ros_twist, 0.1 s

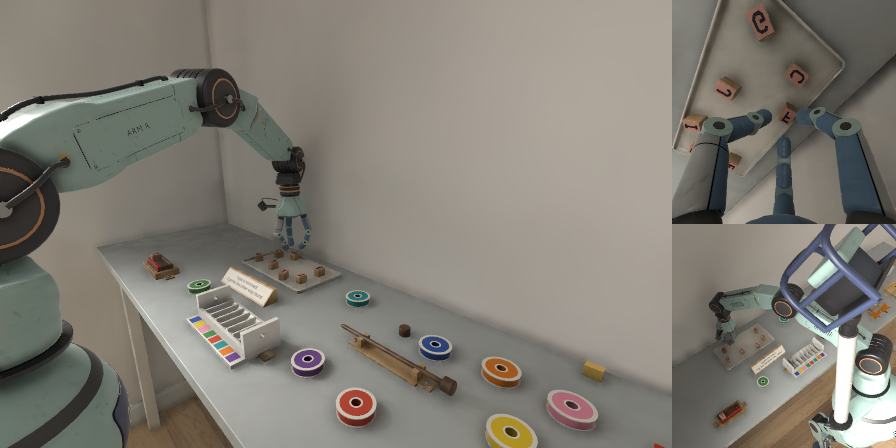R 562 320 55, -1 -1 -100, 99 14 -1, 34, tips 0 -24 146, 22 12 147, -22 13 147. Base. Camera 48 -498 372, 62 74 -26, 76 -65 -2

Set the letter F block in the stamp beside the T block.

twist: {linear: {x: -0.001, y: -0.003, z: -0.034}, angular: {x: 0.00, y: 0.01, z: -0.08}}
gripper: {position: 0.034}
thumb: {thumb_x: 0.000, thumb_y: 0.000, thumb_z: 0.000}
index: {index_x: 0.000, index_y: 0.000, index_z: 0.000}
middle: {middle_x: 0.000, middle_y: 0.000, middle_z: 0.000}
cmd_vel: {linear: {x: 0.000, y: 0.000}, angular: {z: 0.00}}
